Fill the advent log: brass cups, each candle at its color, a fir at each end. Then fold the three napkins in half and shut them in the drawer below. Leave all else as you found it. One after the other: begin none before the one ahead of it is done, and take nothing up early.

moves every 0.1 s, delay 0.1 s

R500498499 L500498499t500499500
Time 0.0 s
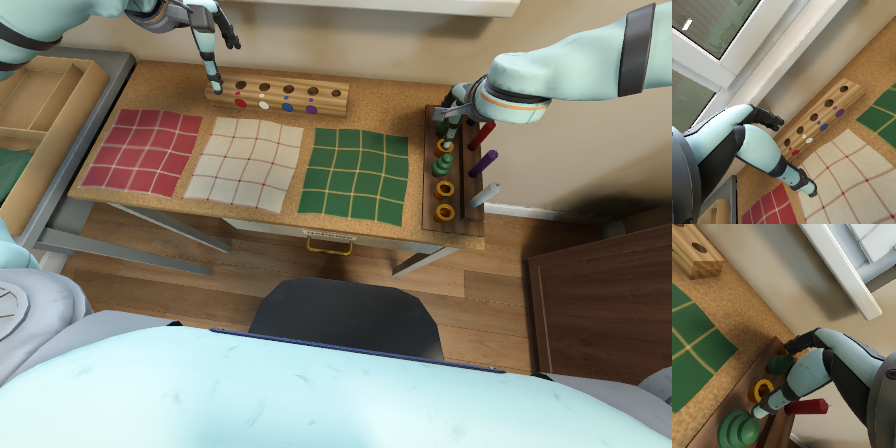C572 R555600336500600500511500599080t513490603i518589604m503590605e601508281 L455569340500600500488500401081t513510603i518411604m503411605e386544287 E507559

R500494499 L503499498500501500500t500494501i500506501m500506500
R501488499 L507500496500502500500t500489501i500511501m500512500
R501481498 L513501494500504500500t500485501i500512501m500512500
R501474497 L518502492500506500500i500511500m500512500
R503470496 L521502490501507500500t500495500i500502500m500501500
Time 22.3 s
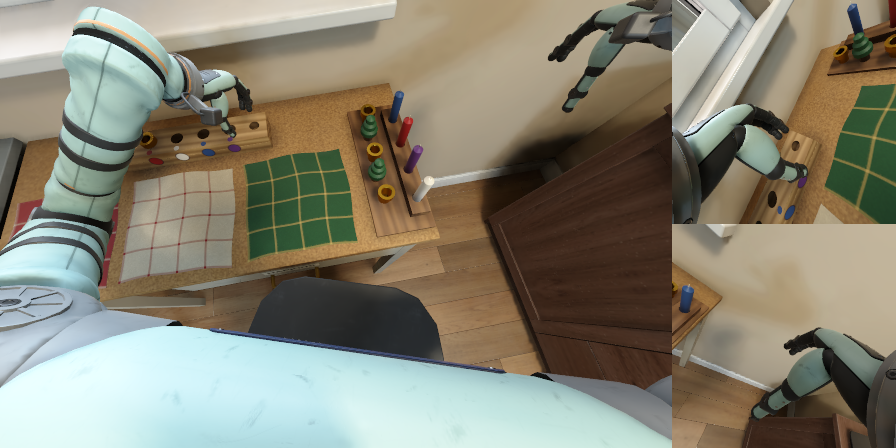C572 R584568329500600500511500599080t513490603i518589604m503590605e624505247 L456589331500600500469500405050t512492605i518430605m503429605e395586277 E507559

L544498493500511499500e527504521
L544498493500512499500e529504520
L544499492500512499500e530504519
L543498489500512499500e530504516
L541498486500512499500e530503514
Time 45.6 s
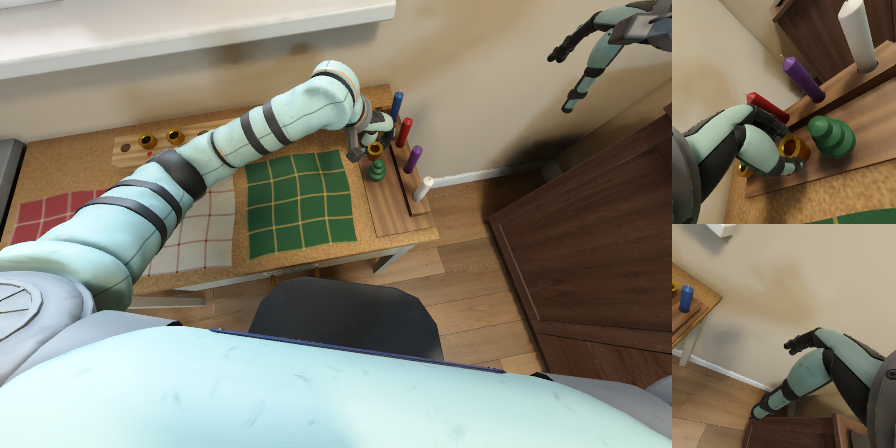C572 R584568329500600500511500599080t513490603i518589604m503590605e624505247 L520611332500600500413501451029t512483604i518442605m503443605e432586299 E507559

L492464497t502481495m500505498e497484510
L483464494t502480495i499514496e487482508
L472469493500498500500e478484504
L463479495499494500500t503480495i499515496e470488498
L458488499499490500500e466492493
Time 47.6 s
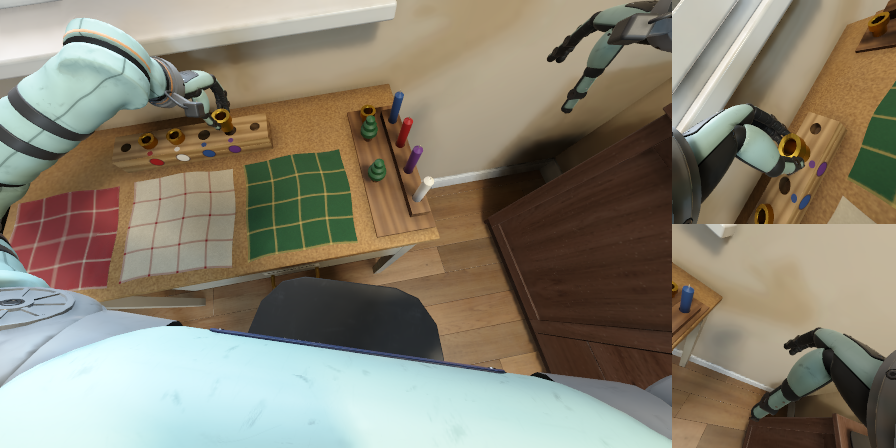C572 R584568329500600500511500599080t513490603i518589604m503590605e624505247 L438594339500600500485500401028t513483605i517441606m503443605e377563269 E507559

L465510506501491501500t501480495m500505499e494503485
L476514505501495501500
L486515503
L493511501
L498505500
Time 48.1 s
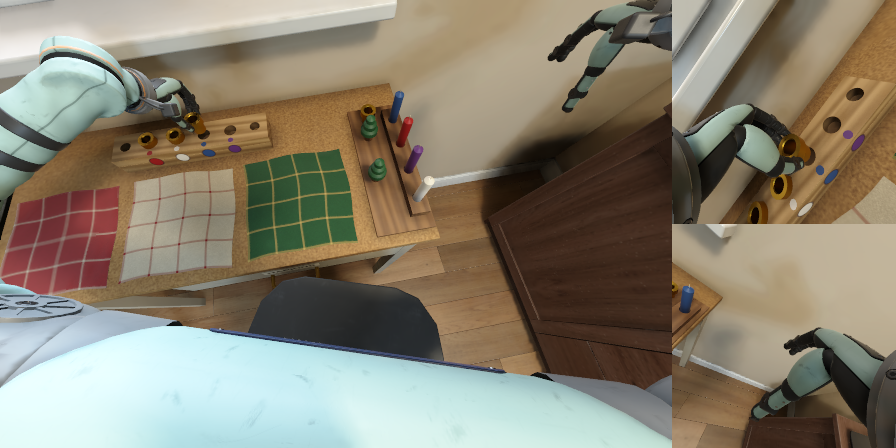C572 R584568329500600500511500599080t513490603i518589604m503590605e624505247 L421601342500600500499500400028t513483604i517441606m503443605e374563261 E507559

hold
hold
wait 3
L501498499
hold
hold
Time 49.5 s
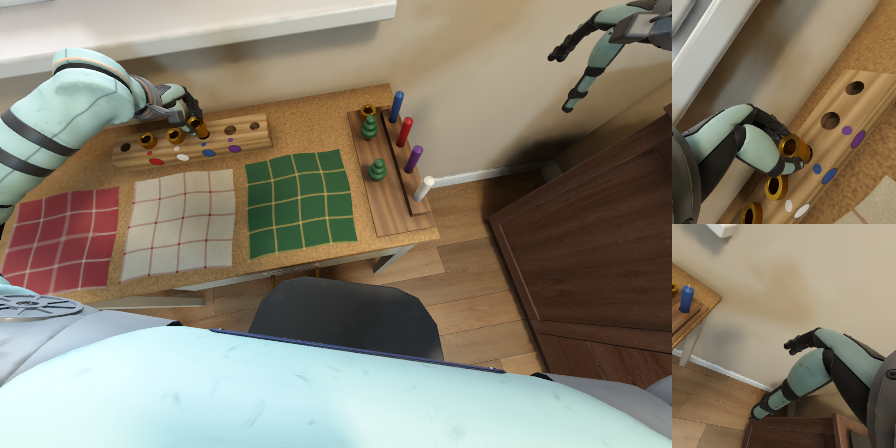C572 R584568329500600500511500599080t513490603i518589604m503590605e624505247 L421604343500600500499500400028t513483604i517441606m503443605e374565261 E507559

L500504499
L500503499
L500503498
L500504498
L500504499
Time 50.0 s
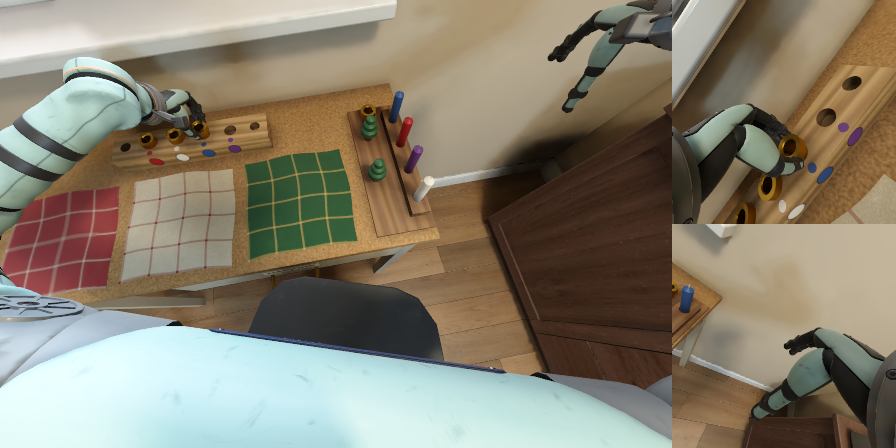C572 R584568329500600500511500599080t513490603i518589604m503590605e624505247 L421607343500600500499500400028t512483604i517441606m503443605e375567260 E507559

L500504499
L500504499
L500503499
L501501499
hold
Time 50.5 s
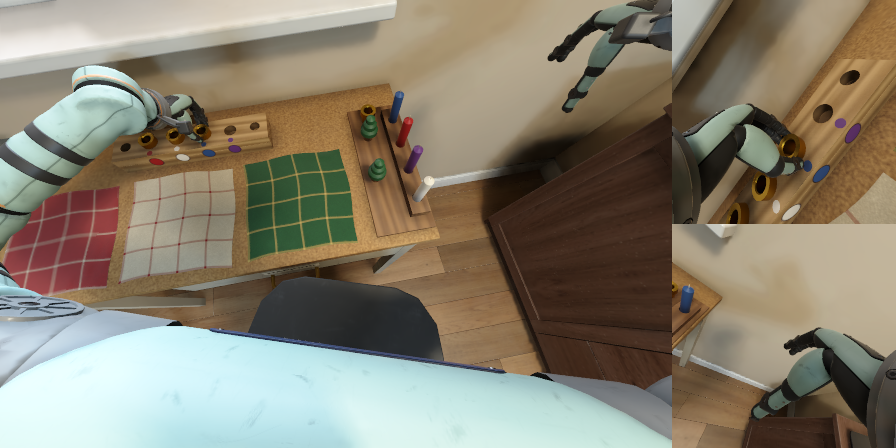C572 R584568329500600500511500599080t513490603i518589604m503590605e624505247 L421610343500600500499500400028t512483604i517442606m503443605e375569260 E507559

hold
L500499499
hold
hold
hold
L500498499
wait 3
Lt502481495
Lt501491498i500507498m500502499
Lt500501500i500499500m500499500
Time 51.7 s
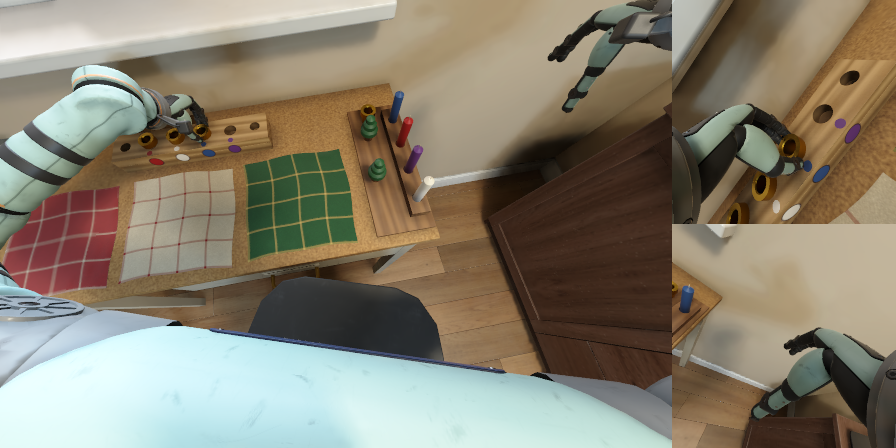C572 R584568329500600500511500599080t513490603i518589604m503590605e624505247 L421609343500600500499500400029t512483604i517441606m503443605e375568260 E507559

hold
Lt500501500i500498500m500498500
Lt500501500i500498500m500498500
Lt500503500i500497500m500496500
Lt500508500i500491500m500490500
hold
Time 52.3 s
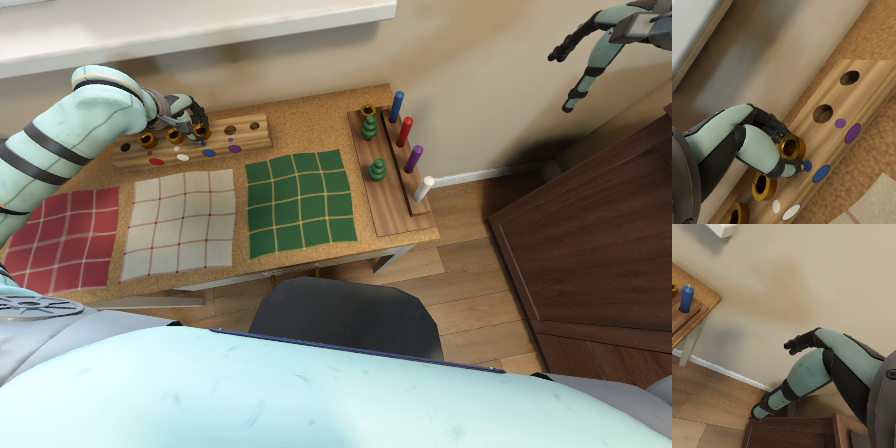C572 R584568329500600500511500599080t513490603i518589604m503590605e624505247 L421609343500600500499500400036t512487605i517438606m503439605e375568260 E507559

Lt501503500
Lm501497500
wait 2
L500499499
L500500499
hold
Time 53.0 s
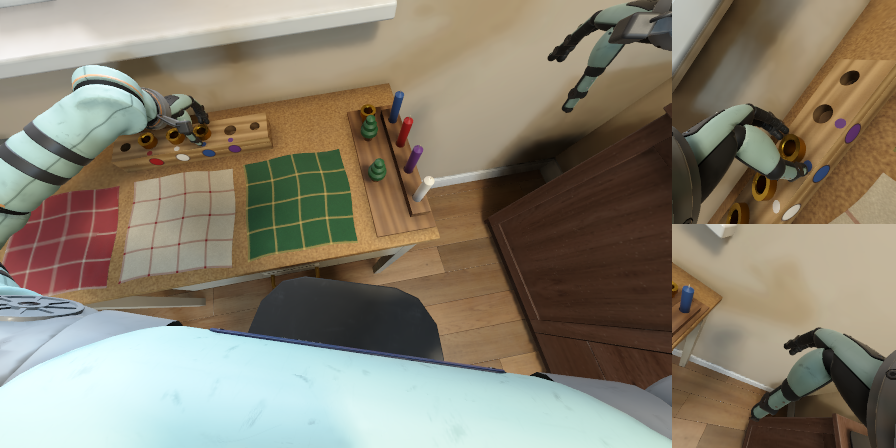C572 R584568329500600500511500599080t513490603i518589604m503590605e624505247 L421610343500600500499500400048t513491605i517430606m504430605e375569260 E507559

hold
Li500500499
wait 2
L501491499
L502482499
L506475497
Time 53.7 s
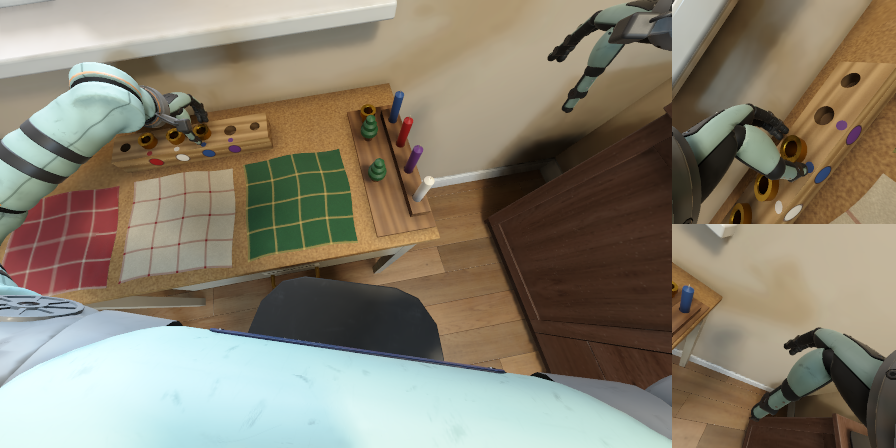C572 R584568329500600500511500599080t513490603i518589604m503590605e624505247 L421607343500600500499500400048t513491605i517430605m504430605e375568260 E507559

L513471495
L524471494500501500500
L534475493500503500500
L540483496500508500500
L543489500499513500500
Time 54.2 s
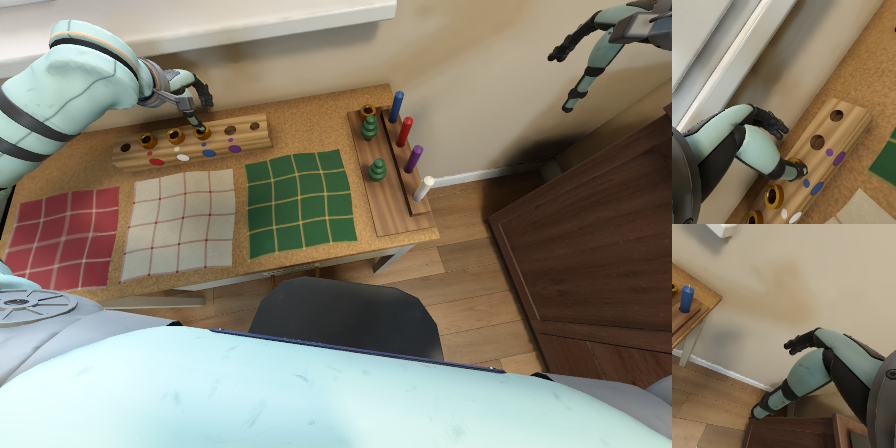C572 R584568329500600500511500599080t513490603i518589604m503590605e624505247 L434594340499600501496501400048t513491605i517430605m504430605e376561267 E507559

L543493503499516500500
L543494503500517499500e523516527
L544494503500516499500e525516526
L544494503500516499500
L544494504501517499500
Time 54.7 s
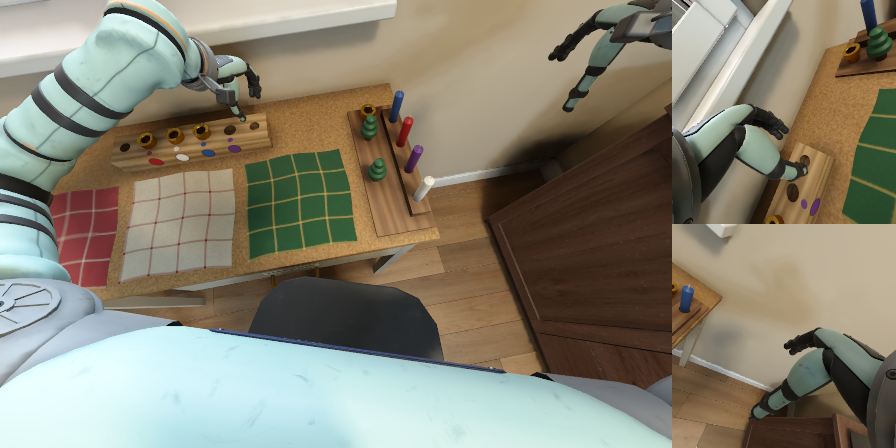C572 R584568329500600500511500599080t513490603i518589604m503590605e624505247 L458591342499600500466499406048t513491605i517430605m504430605e387567282 E507559

L544495505501517499500
L544497507500517500500
L543498510500517500500
L543498512500516499500e538508521
L543498513500516499500e540507519
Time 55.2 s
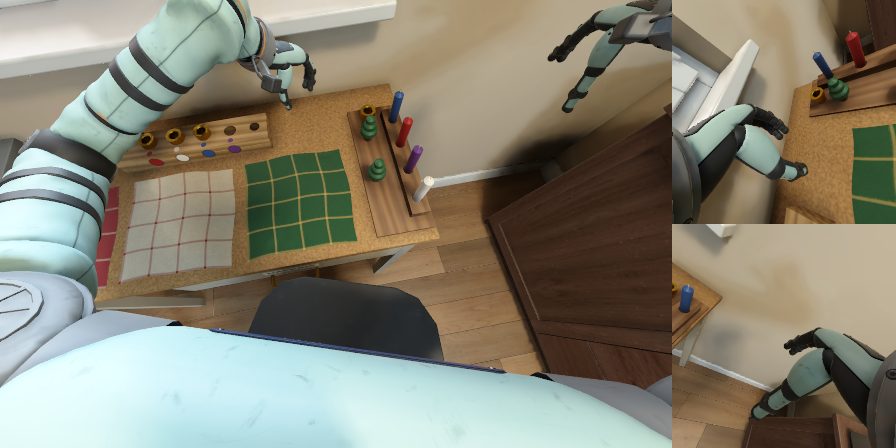C572 R584568329500600500512500599080t513490603i518589604m503590605e624505247 L483590347499600500437499422048t513491605i517430605m504430605e404570296 E507559

L544498513501517499500e541503517
L543499513501516499500e542500515
L541501513501515500500e542499513
L540504513501514499500
L534515511500509499500
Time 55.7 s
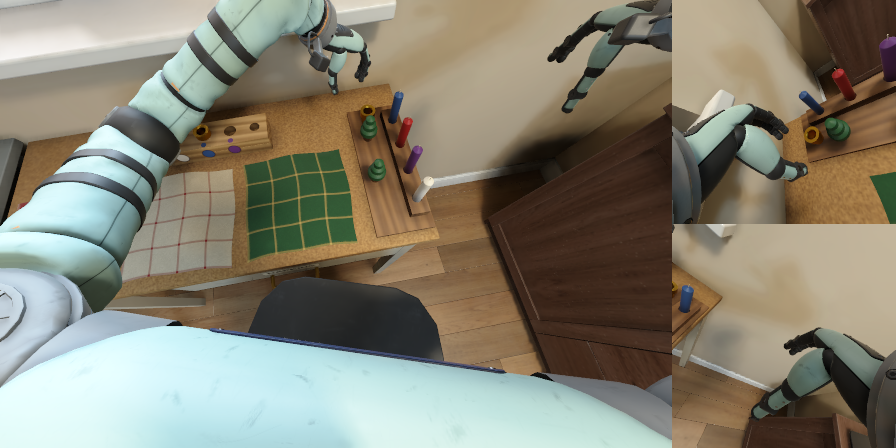C572 R584568329500600500512500599080t513490603i518589604m503590605e624505247 L507590355499600500416499445048t513491605i517430605m504430605e427571306 E507559

L526526509500504499500
L514528506501501499500
L504525502
L499518500
L498511500
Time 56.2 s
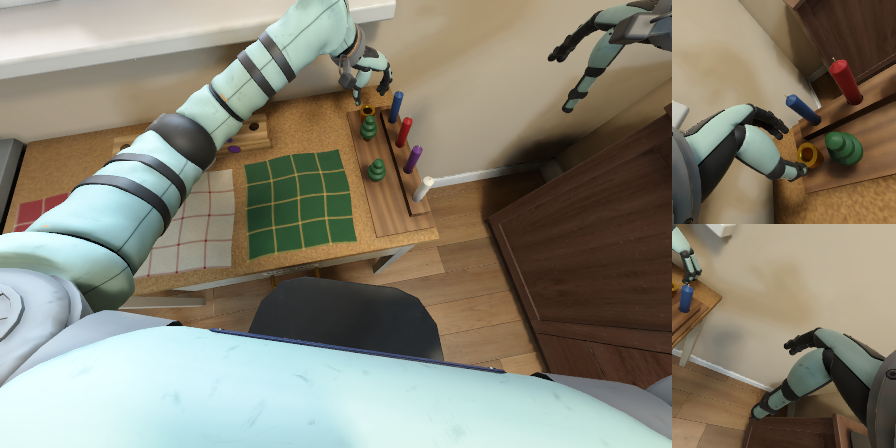C572 R584568329500600500511500599080t513490603i518589604m503590605e624505246 L517604359500600500413500451048t513491605i517430605m504430605e439575306 E507559

hold
L499500499
L499499499
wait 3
L498498499
L497498499
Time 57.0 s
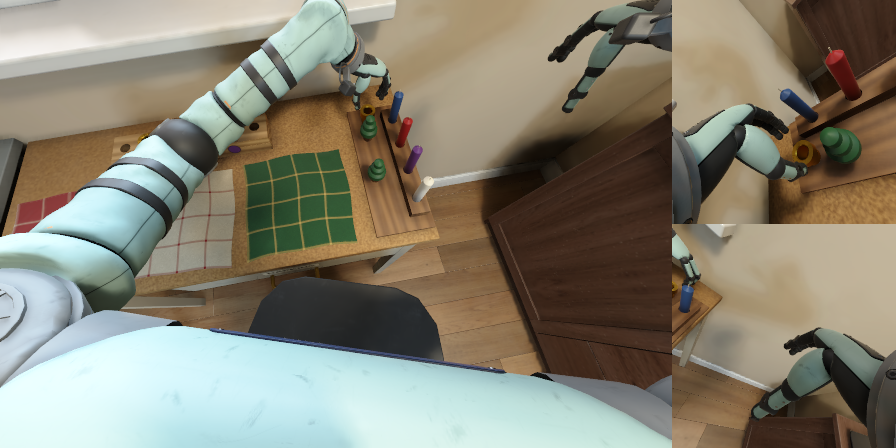C572 R584568329500600500511500599080t513490603i518589604m503590605e624505247 L517606359500600500413500451048t513491605i517430605m504430605e440577305 E507559

hold
hold
hold
L500502499
L500505499
L500508499
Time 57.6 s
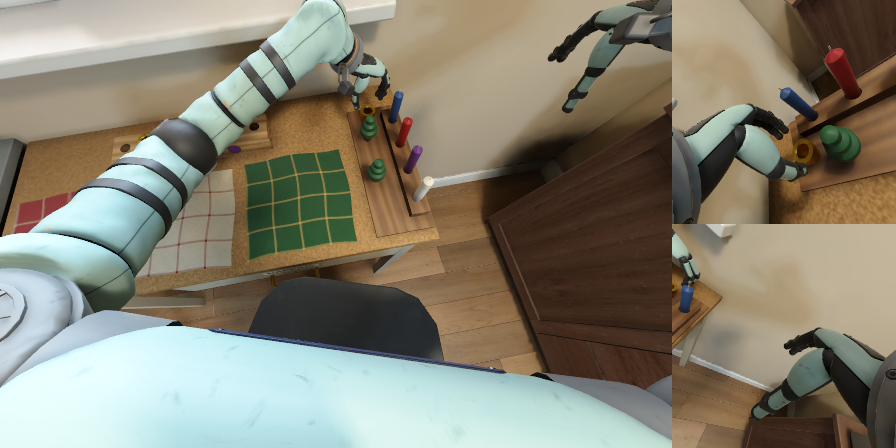C572 R584568329500600500511500599080t513490603i518589604m503590605e624505247 L517607359500600500413500451048t513491605i517430605m504430605e439577305 E507559

L500509499
L500510499
L500509498
L500506498
L499503499
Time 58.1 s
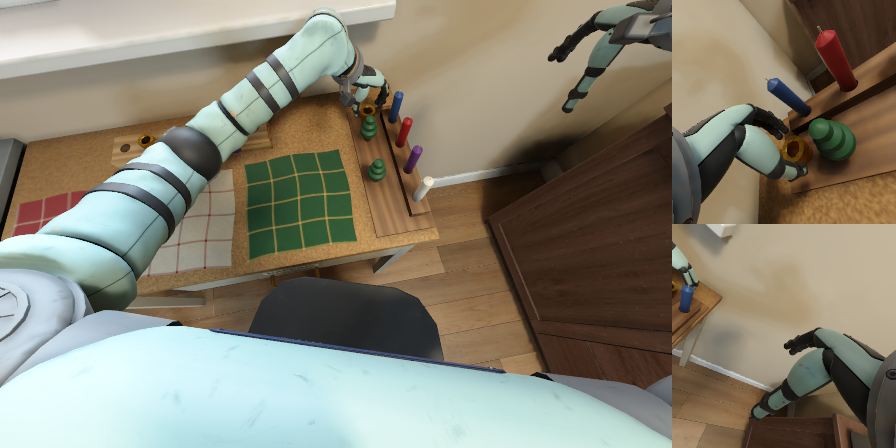C572 R584568329500600500511500599080t513490603i518589604m503590605e624505247 L517612359500600500413500451048t513491605i517430605m504430605e440580304 E507559

L499501499
hold
hold
hold
Lt500495500i500505501m500505500
hold
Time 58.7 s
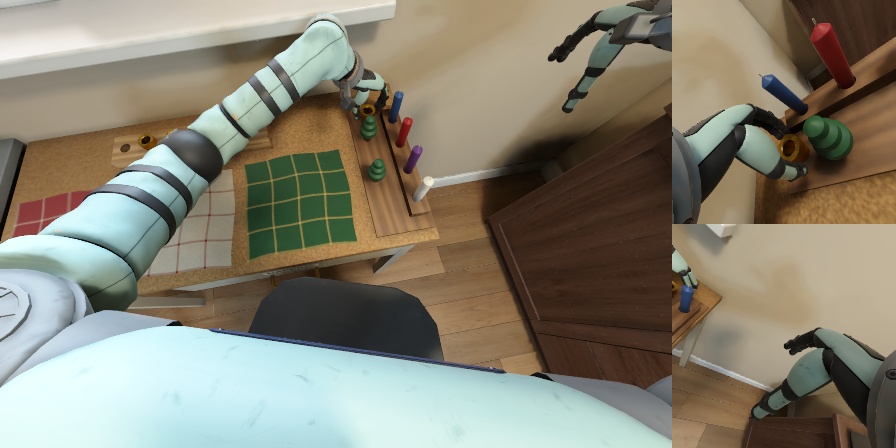C572 R584568329500600500511500599080t513490603i518589604m503590605e624505247 L517614359500600500413500451048t513491605i517430605m504430605e440580303 E507559

Lt500495500i500505500m500505500
Lt500496500i500505500m500505500
Lt500496500i500506500m500505500
Lt500496500m500505500
Lt500496500i500506500m500505500
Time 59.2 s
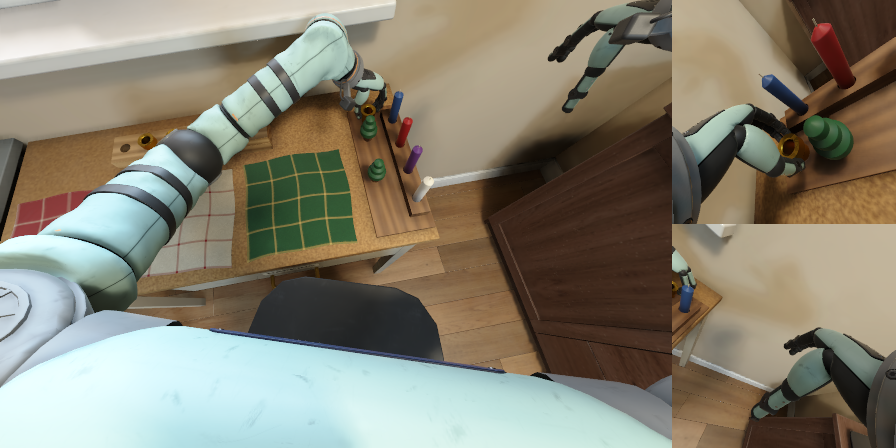C572 R584568329500600500511500599080t513490603i518589604m503590605e624505247 L517614359500600500413500451033t513484605i517439606m504439605e440580303 E507559

Lt500501500i500501500m500505500
Lt500496499i500504499m500501499
Lt500488498i500507498m500502499
Lt501480495i500511497m500504498
Lt502479495i500512497m500505498
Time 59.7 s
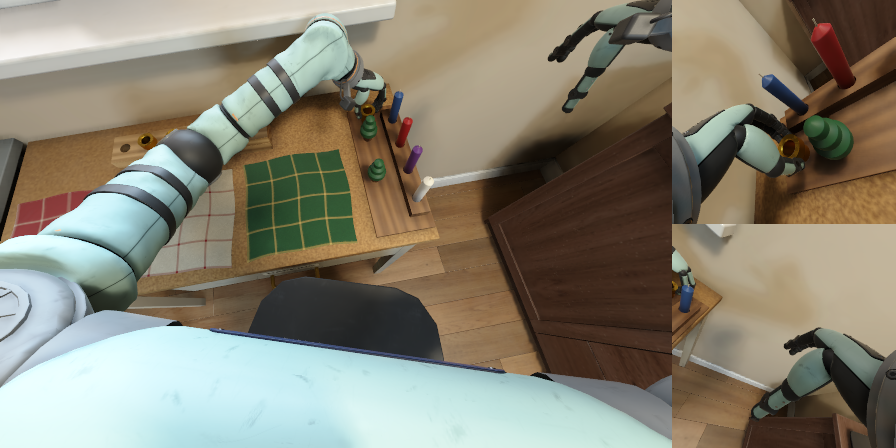C572 R584568329500600500511500599080t513490603i518589604m503590605e624505247 L517614359500600500413500451030t513484604i518441605m504441605e440580303 E507559

Li499513497m500507498
hold
hold
L499490499
L499482499
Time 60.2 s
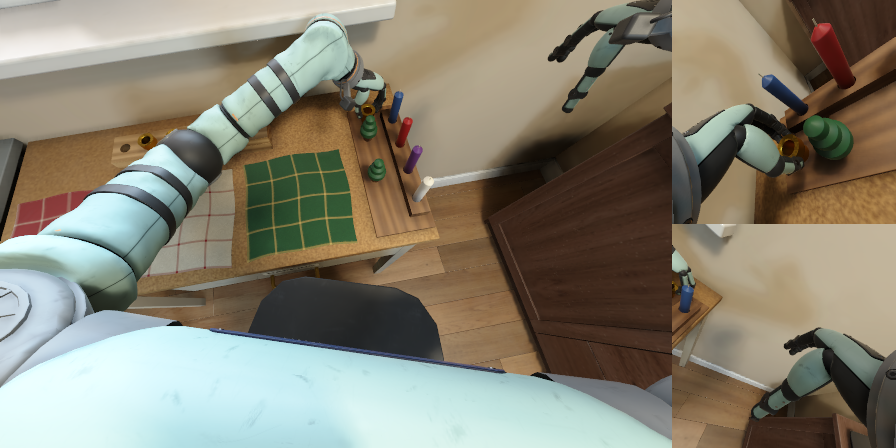C572 R584568329500600500511500599080t513490603i518589604m503590605e624505246 L517613359500600500413500451029t513483604i517441606m503441605e440580303 E507559

L498474499
L495467498
L487465495
L478469492500499500500
L470476490500496500500
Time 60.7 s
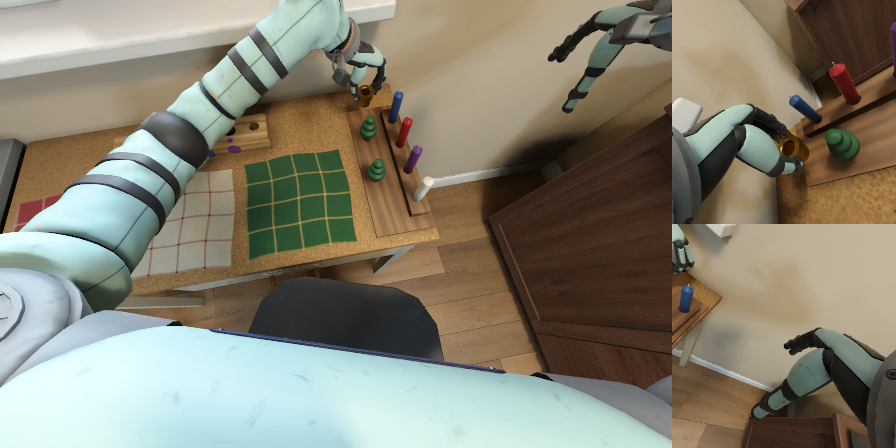C572 R584568329500600500511500599080t513490603i518589604m503590605e624505246 L514598358500600500413500450029t513483604i517441606m503441605e436575306 E507559

L465483489500493500500
L463491488499489500500
L462496488499486500500
L462498489499484500500e469504487
L463499489500484500500
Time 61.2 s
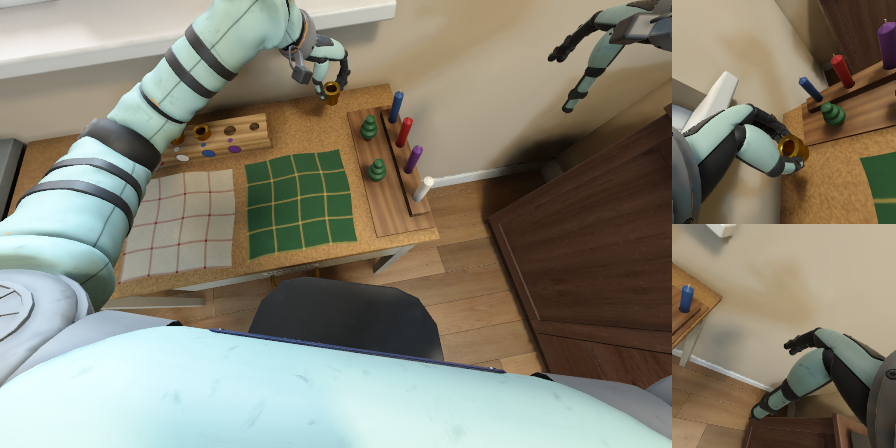C572 R584568329500600500511500599080t513490603i518589604m503590605e624505247 L495592352500600500424501434029t513483604i517441606m503441605e419573303 E507559

L463500488500484501500
L462499488499484501500
L462499489499484500500
L463499490500484500500
L463500493500484500500
